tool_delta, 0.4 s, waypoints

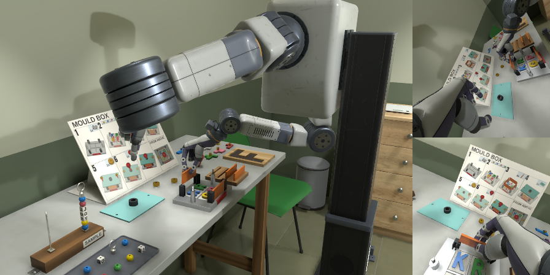R -56 485 1176, -20 95 -25, -87 -5 50, 1, tips 15 38 124, 25 54 126, 6 55 125, -10 42 58, -22 42 52. L -197 342 964, -17 98 10, 3 11 -99, 27, tips 16 -18 124, 15 -76 126, 6 -43 74, -9 -40 66, -21 -39 60. Base. Camera 574, 0 30 95, 100 -1 0

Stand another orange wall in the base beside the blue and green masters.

R498500504500499501499t500508497i499496499m500496498r500499500l500500500 L500500500t500499500i500500500m500500500r500500500l500500500 B500500500
